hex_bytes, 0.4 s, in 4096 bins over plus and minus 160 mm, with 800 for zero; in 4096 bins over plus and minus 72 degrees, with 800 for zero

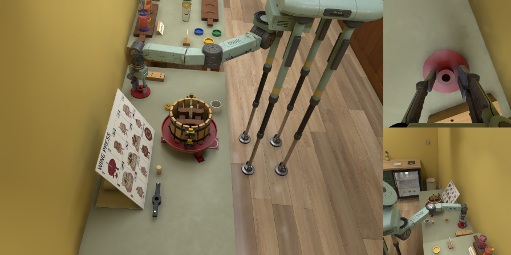R -205 1152 1302, 0 100 0, -85 0 53, 48. Base. Camera 1180, 5 74 67, 100 -6 0

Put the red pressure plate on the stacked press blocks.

8007F68028048007FDFFF800800800
